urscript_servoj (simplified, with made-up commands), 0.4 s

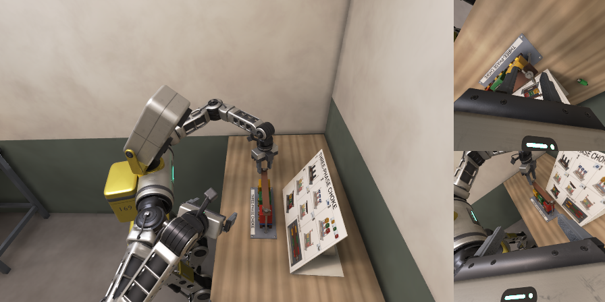R joints 93 109 -45 128 -30 79 -17, 245 -264 394, 38 72 -58, 83 -54 -13, 110. L joints 102 25 -98 82 -79 88 166, 499 103 164, 0 0 -100, 94 34 -1, 46. Torso joints 420. Base. Camera 251 -742 988, 8 77 -63, 98 -16 -8
right: servoj([1.6316, 1.9095, -0.7827, 2.2272, -0.5197, 1.3765, -0.2994])
right: rq_move(0)
left: servoj([1.7721, 0.4407, -1.7126, 1.4332, -1.3783, 1.5434, 2.8973])
left: rq_move(149)
set_torso([0.420])
set_base([0.000, 0.000, 0.0000])

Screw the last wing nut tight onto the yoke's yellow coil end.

left: servoj([1.7717, 0.4434, -1.7116, 1.4367, -1.3803, 1.5416, 2.8904])
left: rq_move(241)
set_base([0.000, 0.000, -0.0002])
